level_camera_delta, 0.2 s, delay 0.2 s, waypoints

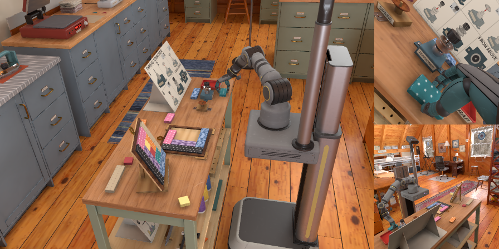R 166 999 1861, 0 100 0, -98 0 18, 36, tips 12 12 105, 18 60 106, 3 60 105. Base. Camera 1796, -3 55 83, 100 5 0

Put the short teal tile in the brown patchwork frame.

R500470500500500500485t501516498i500491498m500494499 B500499500
